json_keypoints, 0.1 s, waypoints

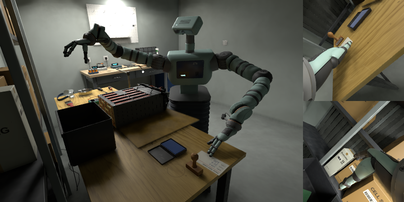R 578 -549 1223, 39 -16 -91, 84 -35 42, 81, tips 13 -10 103, 18 90 104, 3 90 105. L 630 122 784, 4 -5 -100, -71 70 -6, 24, tips 47 -87 62, 23 -119 83, 4 -129 85. Camera 1283 -54 1269, -92 -19 -34, -18 98 -6
{"right": {"points": [531.1, -529.7, 1331.8, 535.9, -531.9, 1201.8, 620.1, -566.7, 1244.4], "thumb": [12.9, -10.4, 103.3], "index": [18.2, 89.6, 104.1], "middle": [3.4, 89.6, 105.4]}, "left": {"points": [625.1, 128.1, 903.8, 614.7, 138.1, 782.6, 646.1, 106.8, 785.5], "thumb": [47.0, -87.2, 62.5], "index": [22.6, -119.1, 83.4], "middle": [4.0, -129.4, 84.6]}}

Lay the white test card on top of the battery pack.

{"right": {"points": [530.7, -528.9, 1332.3, 535.6, -531.1, 1202.3, 619.8, -565.9, 1245.0], "thumb": [13.0, -10.5, 103.3], "index": [18.1, 89.5, 104.2], "middle": [3.5, 89.8, 105.3]}, "left": {"points": [625.6, 127.2, 903.6, 614.6, 138.0, 782.6, 645.4, 107.2, 784.9], "thumb": [46.9, -87.3, 62.5], "index": [22.6, -120.1, 82.4], "middle": [3.8, -127.6, 87.3]}}
